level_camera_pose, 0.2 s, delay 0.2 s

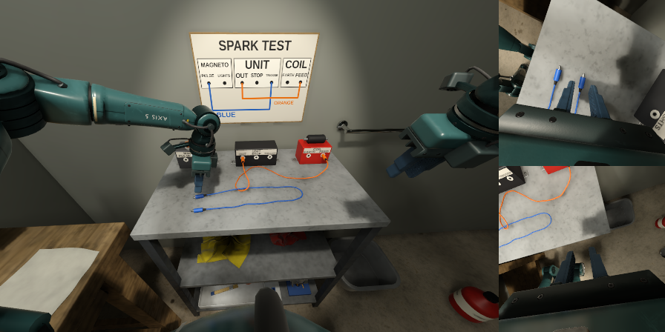R 302 201 256, 0 94 34, 100 0 0, 27. L -160 356 383, -24 97 -7, -26 1 96, 27. Camera 417, 0 60 80, 100 0 0
R576550314500594534600500500027 L460589346476597493474501596027

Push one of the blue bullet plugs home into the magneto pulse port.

L460592346476597493474500597027
